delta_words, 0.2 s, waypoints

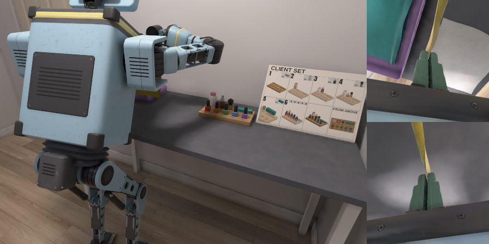R -136 316 1204, 2 100 4, 33 -5 94, 2. L -336 313 1280, 3 100 5, -32 6 -94, 2. Base. Camera 1314, 0 45 89, 100 -1 0

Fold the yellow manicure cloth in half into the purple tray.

R left 6 up 1 away 40 tipaway 4 cw 1 tipright 1 close 2 L left 6 away 45 tipaway 4 cw 1 tipright 1 close 2 B500500500
